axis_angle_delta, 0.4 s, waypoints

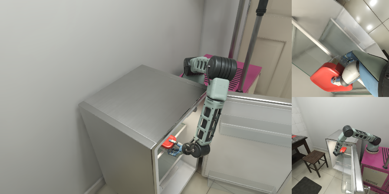R 752 60 555, 0 -100 -1, 0 1 -100, 61, tips 13 13 105, 18 90 104, 4 85 105, -10 85 102, -24 81 89. Camera 1404 487 1504, -59 -54 -60, -63 77 -7

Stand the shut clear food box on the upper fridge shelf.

position: 0.0 0.3 -0.2; rotation: -0.82 -0.57 0.04 0.1; gripper: 6.7; thumb: 0.0 -0.3 0.0; index: 0.0 0.3 -0.2; middle: 0.0 0.3 0.0; ring: 0.0 0.4 0.0
